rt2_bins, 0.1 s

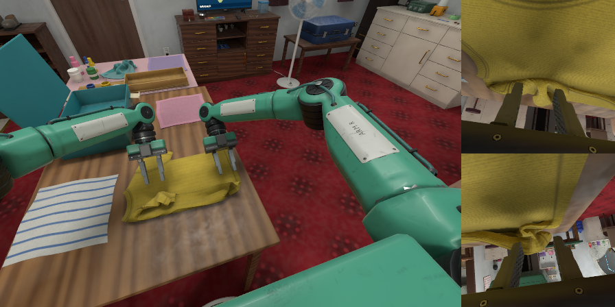R 544 -145 51, -84 -1 -54, 1 -100 0, 38. L 577 91 52, -67 1 -74, -1 -100 -1, 38. Base. Head -18 46. Camera 134 -25 570, 66 -21 -72, -31 -95 0

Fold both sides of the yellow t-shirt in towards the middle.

0 132 128 131 127 115 128 166 134 128 131 128 119 128 166 128 128 128 128 128
